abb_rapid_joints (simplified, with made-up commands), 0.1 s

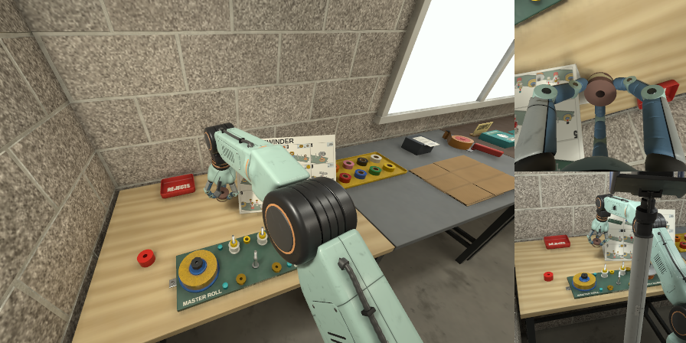R joints -26 43 48 -5 66 -29, 623 296 129, 22 10 -97, 55 81 20, 42, tips 0 -29 146, 26 15 146, -24 14 146. Torso joints 185. Base. Camera 64 203 619, 81 -5 -58, -6 -100 0
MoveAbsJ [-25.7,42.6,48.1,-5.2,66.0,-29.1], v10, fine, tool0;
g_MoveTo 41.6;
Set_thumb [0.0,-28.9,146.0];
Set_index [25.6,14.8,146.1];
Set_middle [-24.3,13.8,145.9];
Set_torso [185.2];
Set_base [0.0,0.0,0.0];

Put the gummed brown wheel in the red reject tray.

MoveAbsJ [-25.8,42.9,47.5,-5.3,66.3,-29.0], v150, fine, tool0;
g_MoveTo 27.1;
Set_thumb [0.0,-17.0,142.0];
Set_index [9.8,5.3,139.4];
Set_middle [-9.0,5.5,139.4];
Set_base [16.6,18.6,0.0];
